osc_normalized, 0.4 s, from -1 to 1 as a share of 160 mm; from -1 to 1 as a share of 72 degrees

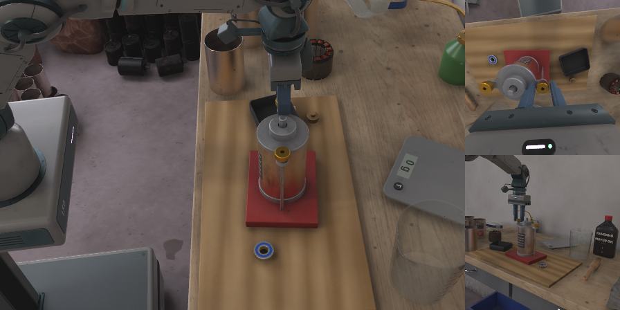R 615 -56 196, 0 0 -100, 9 100 0, 31. Camera 502 -737 868, 2 65 -76, 99 -10 -6

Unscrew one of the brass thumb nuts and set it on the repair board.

[-0.002, 0.003, 0.004, 0.000, 0.001, -0.709, 0.44]
